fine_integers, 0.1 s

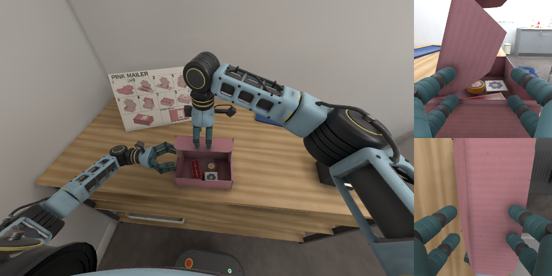R 460 69 1032, 3 0 -100, -100 -8 -3, 55, tips 19 -36 131, 19 36 132, -19 36 131, -19 -36 131. L 444 194 900, 9 -100 0, -100 -9 0, 60, tips 19 38 131, 19 -38 131, -19 -38 131, -19 38 131. Base. Head 8 48. Camera 132 13 1395, 66 9 -74, 14 -99 0
46025,6884,103158,-22913,21185,-315,5546,1873,-3598,13125,1857,3568,13158,-1857,3603,13138,-1857,-3622,13147,44432,19391,90038,12724,-11626,12716,5953,1868,3805,13116,1857,-3768,13081,-1857,-3780,13122,-1857,3813,13134,0,0,0,1390,8373

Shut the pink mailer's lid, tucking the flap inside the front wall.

44527,6769,101422,-22306,20625,-1318,5520,1872,-3571,13125,1857,3583,13162,-1857,3637,13141,-1857,-3654,13149,44428,19315,89689,12732,-11645,12716,5990,1867,3827,13116,1857,-3807,13082,-1857,-3843,13121,-1857,3850,13136,7,4,-1,1382,8373
